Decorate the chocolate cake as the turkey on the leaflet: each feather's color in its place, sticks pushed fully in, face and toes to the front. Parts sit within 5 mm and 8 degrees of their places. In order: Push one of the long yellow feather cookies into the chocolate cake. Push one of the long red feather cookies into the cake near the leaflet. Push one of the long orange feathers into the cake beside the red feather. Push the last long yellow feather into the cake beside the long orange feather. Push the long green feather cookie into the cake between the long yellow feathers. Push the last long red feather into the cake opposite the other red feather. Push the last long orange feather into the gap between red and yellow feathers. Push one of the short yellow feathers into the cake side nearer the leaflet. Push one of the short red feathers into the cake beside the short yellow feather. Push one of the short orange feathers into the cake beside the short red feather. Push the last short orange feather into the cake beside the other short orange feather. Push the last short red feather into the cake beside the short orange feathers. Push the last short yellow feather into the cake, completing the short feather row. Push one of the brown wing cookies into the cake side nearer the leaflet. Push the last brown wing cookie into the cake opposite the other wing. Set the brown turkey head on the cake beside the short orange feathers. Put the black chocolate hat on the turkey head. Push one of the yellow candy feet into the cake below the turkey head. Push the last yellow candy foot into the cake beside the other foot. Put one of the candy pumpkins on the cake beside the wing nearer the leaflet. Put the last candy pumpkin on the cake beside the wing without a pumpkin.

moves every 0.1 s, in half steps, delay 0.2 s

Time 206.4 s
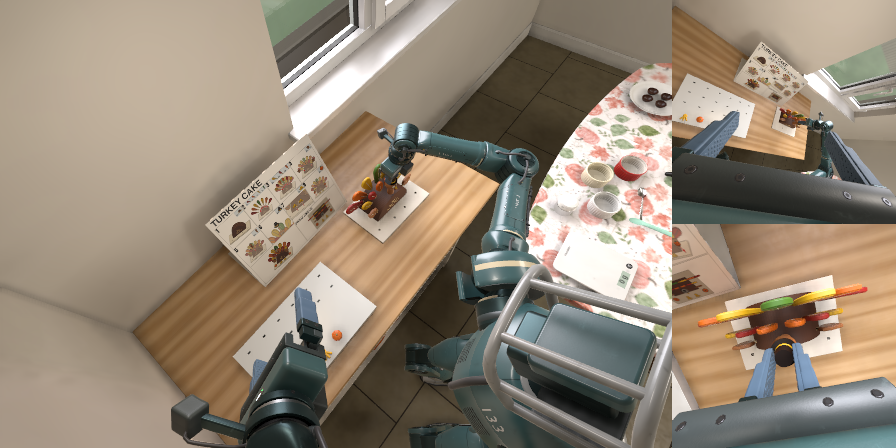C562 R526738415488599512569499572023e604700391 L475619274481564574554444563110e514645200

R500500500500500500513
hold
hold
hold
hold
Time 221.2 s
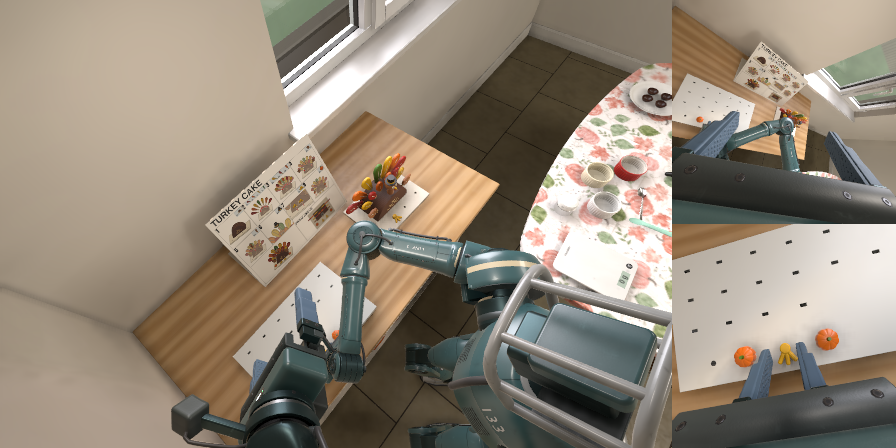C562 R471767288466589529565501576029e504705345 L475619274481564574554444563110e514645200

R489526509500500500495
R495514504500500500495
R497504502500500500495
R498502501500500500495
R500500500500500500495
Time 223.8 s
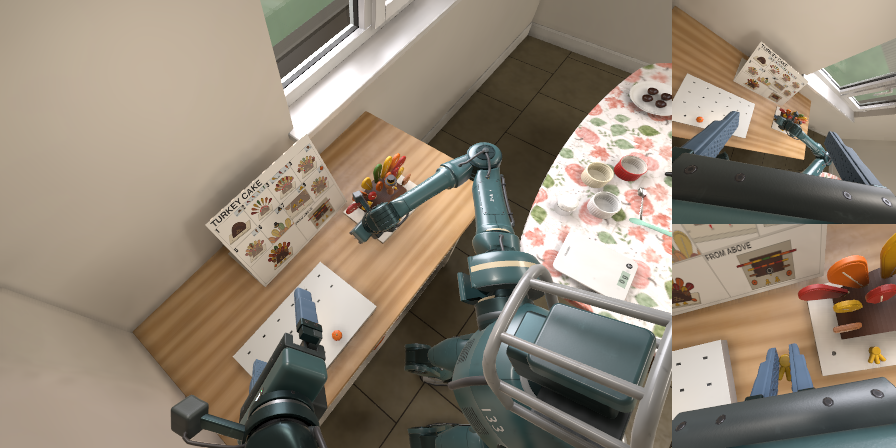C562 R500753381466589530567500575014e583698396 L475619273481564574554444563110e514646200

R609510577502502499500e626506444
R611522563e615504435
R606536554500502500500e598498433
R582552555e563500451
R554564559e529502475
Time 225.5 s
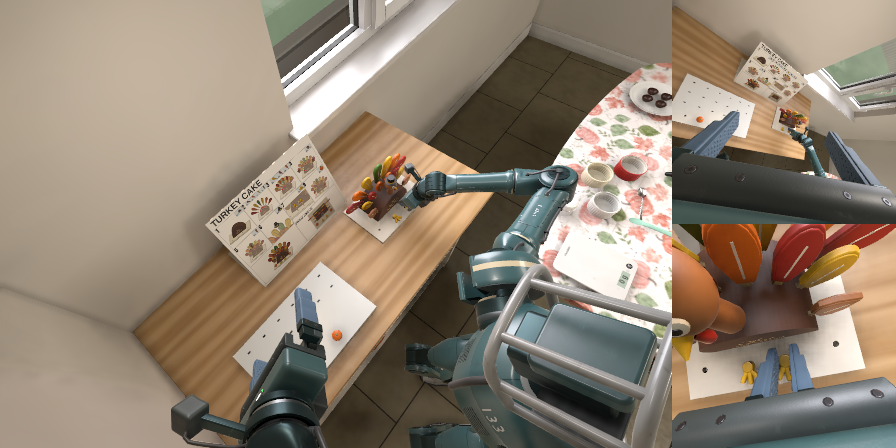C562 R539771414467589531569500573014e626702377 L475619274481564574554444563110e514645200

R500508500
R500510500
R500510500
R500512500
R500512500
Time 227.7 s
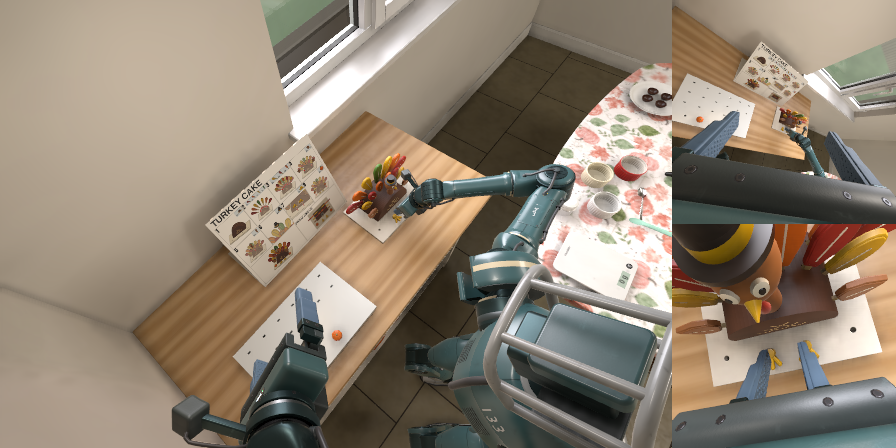C562 R533768404468590531570500572035e625702379 L475619274481564574554444563110e514645200

R397510408495500494500e358496566
R403502403495498494500
R409494394493498495500
R421490387493500495500
R430486382493498495500
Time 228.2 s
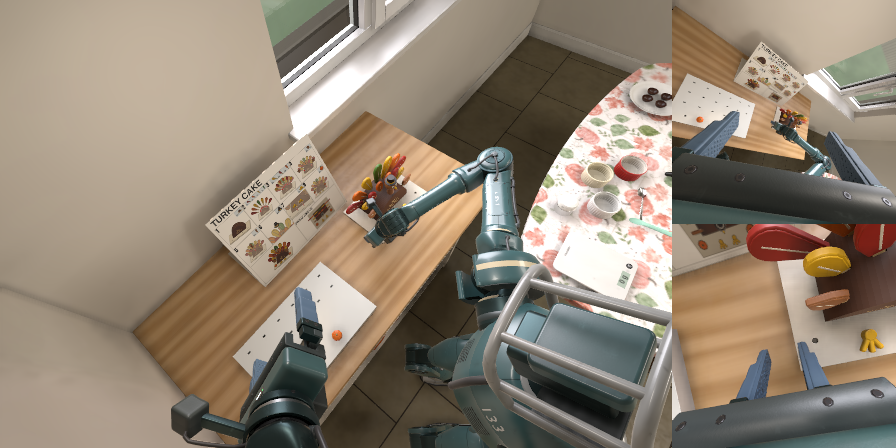C562 R507770378473593526569499573035e592701394 L475619274481564574554444563110e514645200

R436484377493498495500
R440484375492498493500e353472465
R443484372492498493500e359472450
R444484374493498495500e368476436 Le500500500
R446484372493498495500e379482427
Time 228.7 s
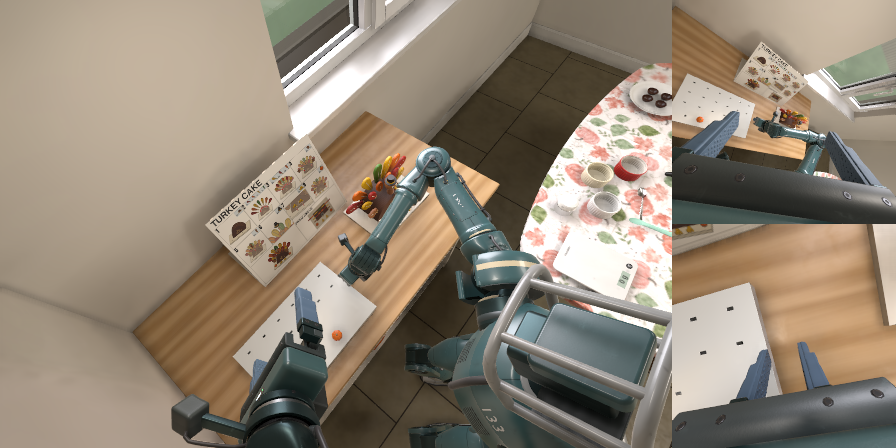C562 R491767348478595521568500573035e550695392 L475619274481564574554444563110e514645200

R446484370492498493500e389486417
R446486370492498493500e402492407 Le501502502
R444486371493498495500e413494403
R446486372495498497500
R447486374495498497500
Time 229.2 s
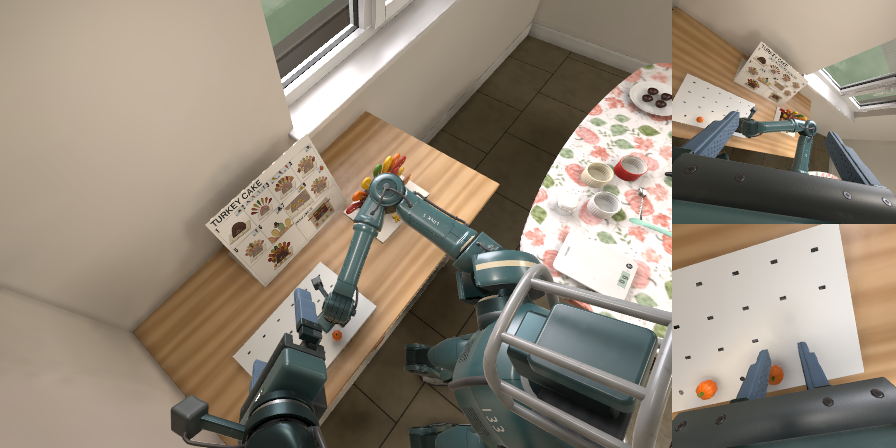C562 R477762313484598515568500574035e518690370 L475619273481564574554444563110e513645199

R453494385495498497500
R460502407
R470514439
R479522470498498501500
R490518490
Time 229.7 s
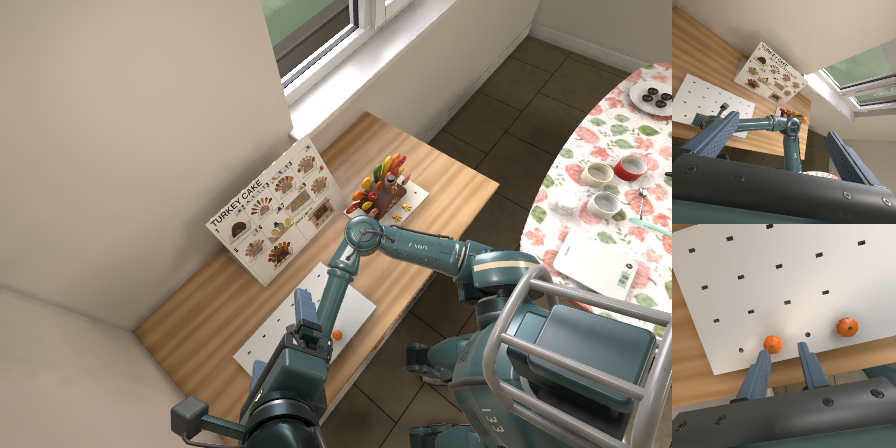C562 R463761279488599511567500574035e502691342 L475619273481564574554444563110e514645200

hold
hold
hold
R495516504500500500507
R494532505
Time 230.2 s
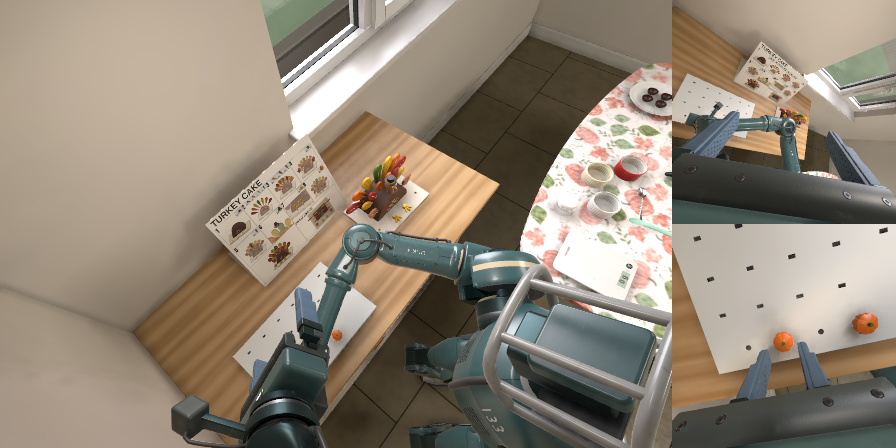C562 R461763277487599511566501575035e501694337 L475619274481564574554444563110e514645200

R494542505
R494542505498500501500
R495532504
R497518502
hold
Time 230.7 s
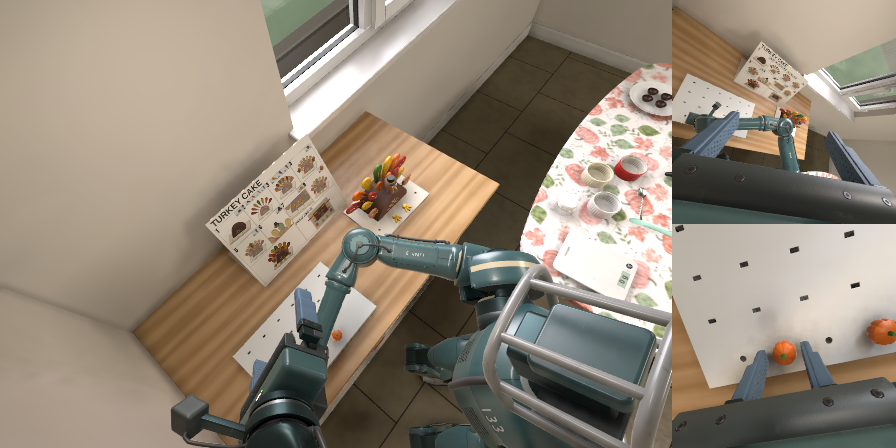C562 R460772278487599510566501575042e501698337 L475619274481564574554444563110e514645200

hold
hold
R500500500500500500495
hold
R500500500500500500495
hold
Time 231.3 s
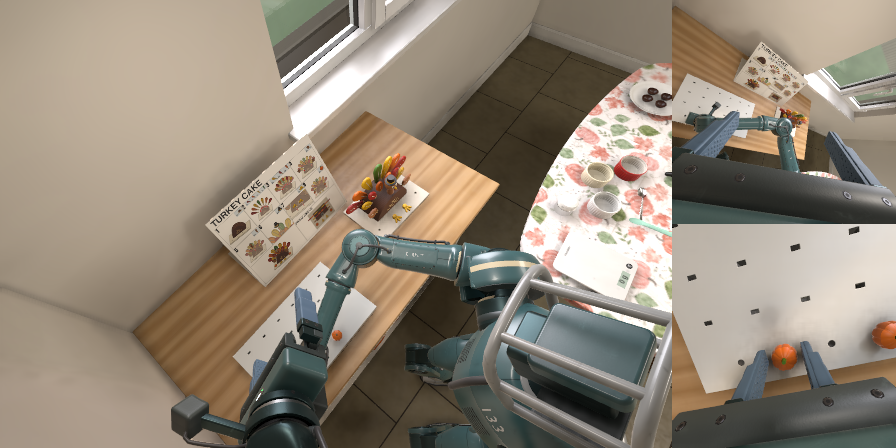C562 R460774278487599510566501575039e501699337 L475619274481564574554444563110e514645200

R500500500500500500495
hold
R500500500500500500495
hold
R500500500500500500495
hold
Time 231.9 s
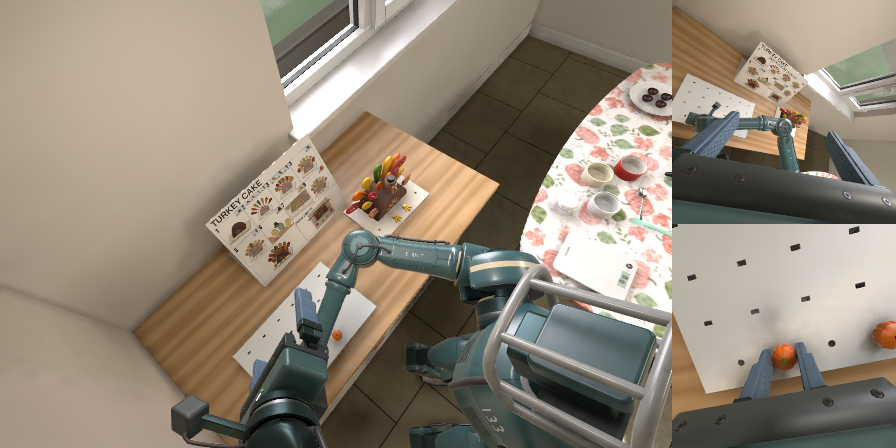C562 R460774278487599510566501575030e501699337 L475619274481564574554444563110e514645200

hold
R502484503
R505468509
R511462530
R523468555
R537470586
R550474609
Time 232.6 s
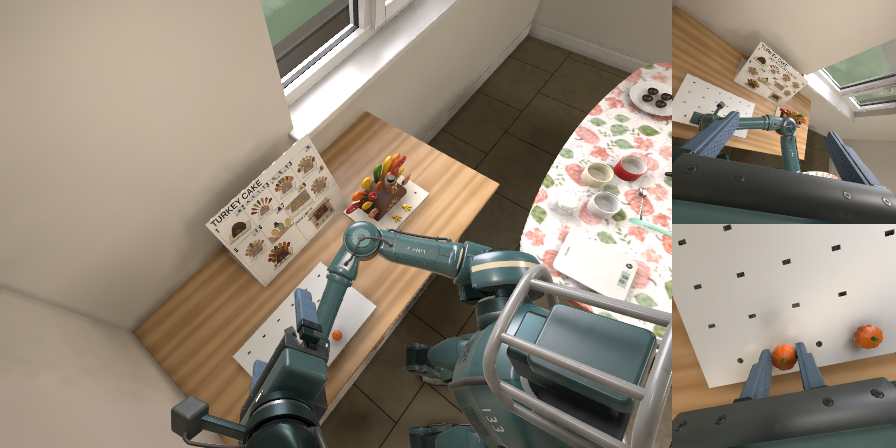C562 R461768283486599510566502575030e502696341 L475619273481564574554444563110e514645200

R557482621502502499500e566478611
R560490625e578482606
R562496624
R565500625
R565502622499502498500
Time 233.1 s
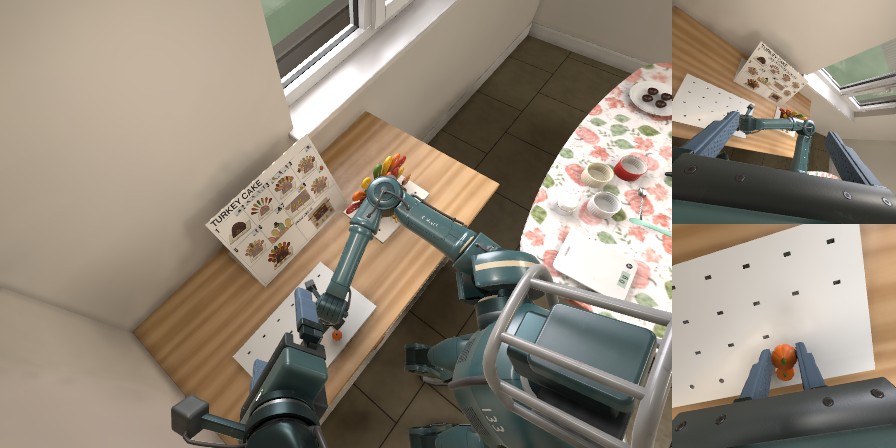C562 R475762313486599510567502574030e516691368 L475619274481564574554444563110e514645200

R565504622
R568506622502502499500
R567506621
R568506622
R568506622
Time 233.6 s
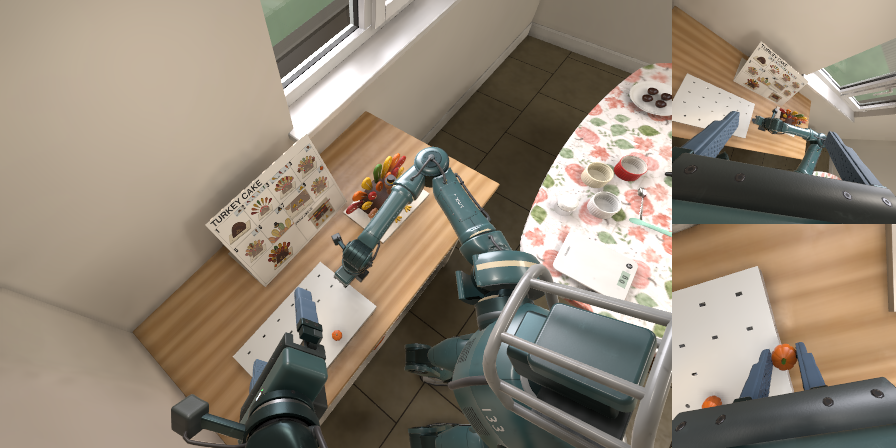C562 R492763346487599510568502574030e549694391 L475619274481564574554444563110e514645200

R568508622
R567510618502502499500e622524490
R560514605e599520486
R549520589e576520484
R534526562e547510489
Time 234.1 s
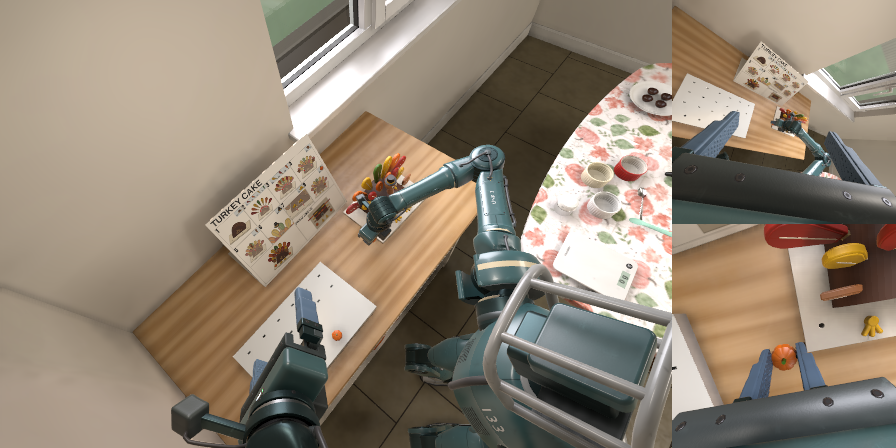C562 R510765379487599511568501573030e586700396 L475619274481564574554444563110e514645200

R519526534500500500500
R508516514
hold
R500500500
hold
